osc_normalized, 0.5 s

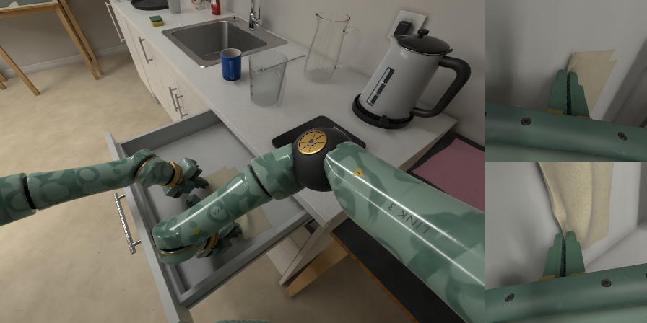R 367 20 784, 36 -49 -80, 44 -66 60, 3. L 523 126 784, 33 -49 -81, 44 -67 59, 2. Base. Head 0 50. Camera 156 0 1335, 64 0 -77, 0 -100 0

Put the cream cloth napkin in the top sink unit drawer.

[-0.001, 0.004, 0.060, 0.008, 0.004, -0.014, 0.64, -0.001, -0.002, 0.060, 0.006, 0.002, -0.004, 0.64, 0.000, 0.000, 0.000, 0.000, 0.000]
